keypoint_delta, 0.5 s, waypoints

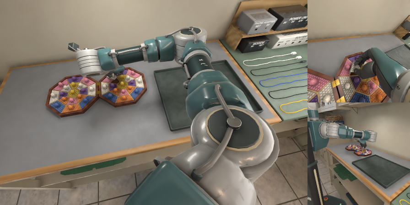R -199 477 469, -24 95 20, 58 -2 82, 8, tips 15 34 125, 24 56 125, 6 58 125, -10 43 56, -22 42 51. Base. Head -46 57. Camera 1344, 0 84 54, 100 0 0

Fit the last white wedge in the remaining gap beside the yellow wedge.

R496524504516504498507504484t501512497i499495498m500493497r500499500l501499501 B500500500 E501500
